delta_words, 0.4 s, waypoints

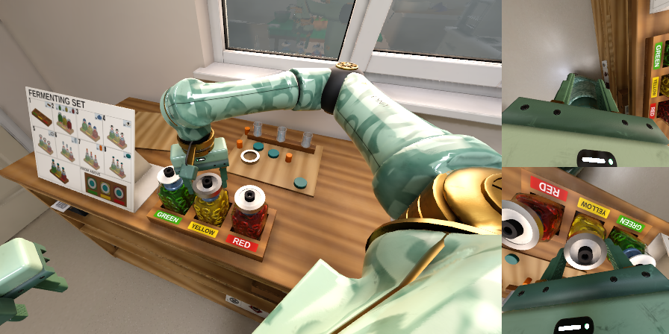R -106 374 309, 0 100 -1, -97 0 -25, 70. L -321 351 70, -12 98 12, 71 0 71, 40. Base. Head -40 45. Camera 519, 0 71 71, 100 0 0

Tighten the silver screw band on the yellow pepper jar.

R away 1 tipaway 1 cw 52 tipright 1 close 12 L right 1 B500500500
